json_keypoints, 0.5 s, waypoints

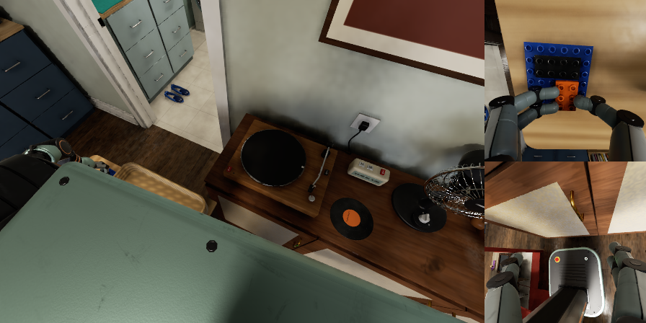R 170 -175 741, 48 34 -81, 0 -92 -39, 126, tips 0 -75 146, 12 74 147, -12 74 147. L 200 701 862, 0 -2 -100, -99 13 0, 19, tips 0 20 129, 12 -16 131, -12 -16 130. Base. Camera 110 25 1645, 44 17 -88, 37 -93 0
{"right": {"points": [112.3, -215.5, 838.2, 170.2, -107.6, 769.3, 169.6, -242.4, 712.8], "thumb": [0.0, -74.9, 145.6], "index": [11.5, 73.7, 146.7], "middle": [-11.5, 73.7, 146.7]}, "left": {"points": [200.4, 703.4, 982.3, 181.1, 703.2, 862.3, 219.9, 698.3, 862.4], "thumb": [0.0, 20.1, 129.3], "index": [11.5, -16.1, 131.0], "middle": [-11.5, -16.2, 130.0]}, "base": [0.0, 0.0, 0.000]}

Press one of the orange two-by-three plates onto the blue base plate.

{"right": {"points": [112.4, -215.2, 838.1, 170.4, -107.4, 769.1, 169.7, -242.2, 712.7], "index": [11.5, 73.6, 146.8], "middle": [-11.5, 73.6, 146.8]}, "left": {"points": [203.8, 703.5, 979.5, 187.5, 703.3, 859.9, 211.7, 700.1, 859.1], "thumb": [0.0, 13.7, 125.8], "index": [11.5, -10.1, 128.0], "middle": [-11.5, -10.9, 127.3]}, "base": [-0.1, -0.1, 0.000]}
